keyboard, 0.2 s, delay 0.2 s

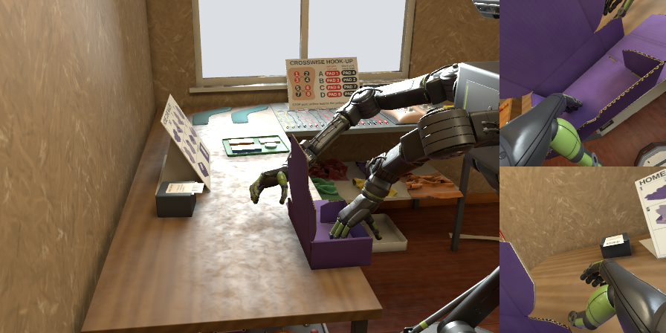R 49 626 1367, -12 50 -86, -98 -18 3, 62, tips 15 8 124, 21 86 125, 4 86 125, -13 86 121, -27 88 109. L 275 658 1152, 20 98 0, 98 -20 5, 96, tips 15 13 123, 21 -105 124, 4 -106 125, -13 -107 121, -28 -104 102. Base. Camera 1447, -1 36 93, 100 2 0

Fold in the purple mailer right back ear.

-
